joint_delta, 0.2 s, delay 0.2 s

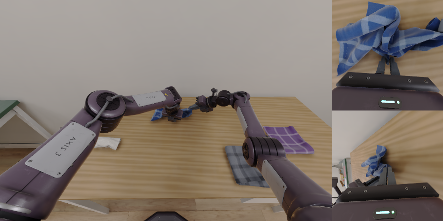R joints 53 15 -2 35 -73 -32 -110, 708 -165 890, 36 64 -68, 1 -73 -68, 2. L joints 88 -9 -122 44 -50 7 -45, 659 -48 836, 33 -10 -94, -29 -96 0, 13. Torso joints 730. Base. Head 0 45. Camera 139 -2 1443, 70 0 -71, 0 -100 0

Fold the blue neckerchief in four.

R500500500500500500500501 L500500500500500500500496 B500500500 E500500
